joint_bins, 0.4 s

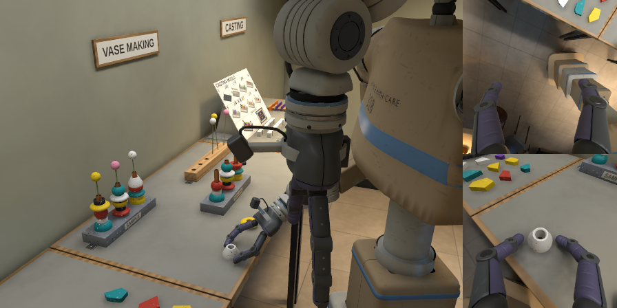R joints -16 3 -25 97 9 -26 87, 390 -123 15, 78 25 -57, 30 -95 0, 53, tips 0 -35 146, 0 35 146. L joints -16 147 18 119 -51 41 -118, 323 369 370, 0 0 -100, 0 -100 0, 126, tips 0 75 146, 0 -74 147. Torso joints 613. Base. Camera 418 744 640, -3 -93 -38, -100 3 -1

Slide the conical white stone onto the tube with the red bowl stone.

128 128 128 127 127 129 129 89 128 131 128 128 124 128 128 128 128 128 128 128 128 255 128 128 128 128 128 128 128 128 128 128
